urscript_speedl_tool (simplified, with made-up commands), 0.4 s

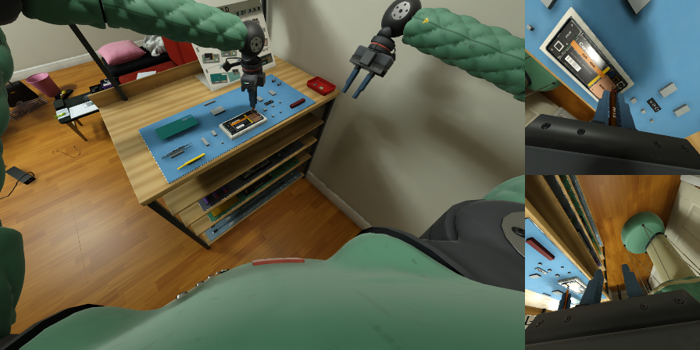R 304 347 573, -39 87 -31, 62 0 -79, 34. L -37 421 625, 0 100 0, 27 0 96, 12. Base. Camera 504, 0 83 55, 100 0 0

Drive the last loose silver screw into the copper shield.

right: speedl(in_tool([0.001, -0.001, 0.000, 0.00, 0.00, 0.00]), a=5)
right: rq_move(177)
left: speedl(in_tool([0.000, 0.001, 0.001, 0.00, -0.01, 2.05]), a=5)
left: rq_move(254)
set_base([0.000, 0.000, 0.000])
